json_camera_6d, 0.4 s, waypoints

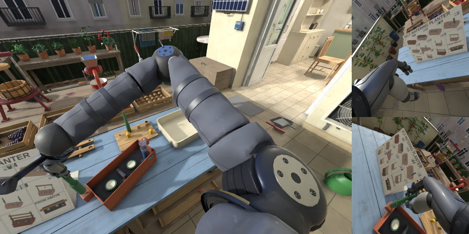R -367 183 433, -2 76 65, -95 -23 23, 9, tips 14 33 124, 24 58 126, 6 57 125, -10 43 56, -22 42 51. L -545 363 103, 0 76 65, 78 40 -47, 58, tips 15 -10 125, 23 -83 125, 6 -83 125, -10 -40 66, -22 -39 59. Base. Head -46 40. Camera 681, 0 -76 -65
{"right": {"position": [-0.367, 0.183, 0.433], "rotation": [-0.321, 0.607, -0.727, -0.947, -0.225, 0.230], "gripper": 0.009, "thumb": [0.014, 0.033, 0.124], "index": [0.024, 0.058, 0.126], "middle": [0.006, 0.057, 0.125], "ring": [-0.010, 0.043, 0.056], "little": [-0.022, 0.042, 0.051]}, "left": {"position": [-0.545, 0.363, 0.103], "rotation": [0.623, -0.509, 0.594, 0.782, 0.403, -0.475], "gripper": 0.058, "thumb": [0.015, -0.010, 0.125], "index": [0.023, -0.083, 0.125], "middle": [0.006, -0.083, 0.125], "ring": [-0.010, -0.040, 0.066], "little": [-0.022, -0.039, 0.059]}, "base": [0.000, 0.000, 0.000], "head": [-0.803, 0.706]}

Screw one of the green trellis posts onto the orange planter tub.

{"right": {"position": [-0.366, 0.185, 0.435], "rotation": [-0.321, 0.607, -0.727, -0.947, -0.225, 0.231], "gripper": 0.000, "thumb": [0.016, 0.051, 0.118], "index": [0.021, 0.045, 0.121], "middle": [0.006, 0.051, 0.123], "ring": [-0.010, 0.043, 0.056], "little": [-0.022, 0.042, 0.051]}, "left": {"position": [-0.545, 0.362, 0.103], "rotation": [0.623, -0.509, 0.594, 0.782, 0.403, -0.475], "gripper": 0.058, "thumb": [0.015, -0.010, 0.125], "index": [0.023, -0.083, 0.125], "middle": [0.006, -0.083, 0.125], "ring": [-0.010, -0.040, 0.066], "little": [-0.021, -0.039, 0.059]}, "base": [0.000, 0.000, 0.000], "head": [-0.802, 0.706]}
